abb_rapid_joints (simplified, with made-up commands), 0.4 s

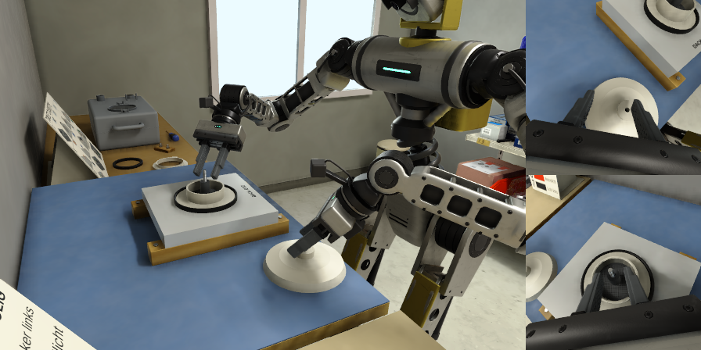R joints 19 47 -19 121 -124 67 -2, 474 -190 126, 57 45 -69, 64 -77 3, 34. L joints 29 49 -46 127 -129 62 6, 406 96 77, 40 -52 -75, -80 -60 0, 60. Torso joints 440. Base. Camera 778 603 457, -46 -81 -37, -87 49 1
T_ROB_R: MoveAbsJ [19.2,47.4,-19.2,121.1,-123.7,67.2,-2.0], v10, fine, tool0;
T_ROB_R: g_MoveTo 33.8;
T_ROB_L: MoveAbsJ [28.7,49.1,-46.3,126.7,-128.8,61.9,6.3], v10, fine, tool0;
T_ROB_L: g_MoveTo 60.0;
Set_torso [440.4];
Set_base [0.0,0.0,0.0];

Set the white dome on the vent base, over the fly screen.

T_ROB_R: MoveAbsJ [18.7,56.1,-16.2,120.4,-108.7,71.5,-20.5], v150, fine, tool0;
T_ROB_L: MoveAbsJ [23.2,47.2,-49.2,128.1,-137.0,59.3,8.6], v150, fine, tool0;
Set_torso [441.5];
Set_base [-0.1,0.0,0.0];
